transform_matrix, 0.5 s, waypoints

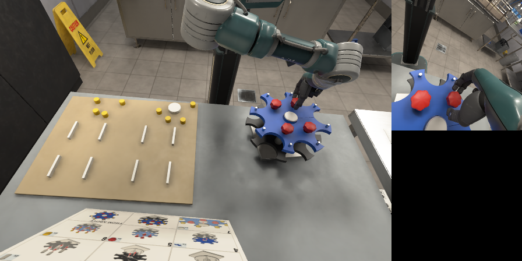R 414 77 156, 7 -5 -100, -83 55 -9, 38, tips 15 20 124, 24 73 125, 7 74 126, -10 40 66, -21 39 60. Base. Camera 808 -357 611, -58 13 -81, 17 98 4
matrix: -0.548 -0.833 0.075 0.414 -0.837 0.546 -0.046 0.077 -0.003 -0.088 -0.996 0.156; gripper: 0.038; thumb: 0.015 0.020 0.124; index: 0.024 0.073 0.125; middle: 0.007 0.074 0.126; ring: -0.010 0.040 0.066; little: -0.021 0.039 0.060
base: 0.000 0.000 0.000

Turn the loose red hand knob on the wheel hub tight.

matrix: 0.502 -0.860 0.087 0.414 -0.865 -0.501 0.040 0.075 0.009 -0.095 -0.995 0.156; middle: 0.007 0.073 0.126; ring: -0.010 0.041 0.066
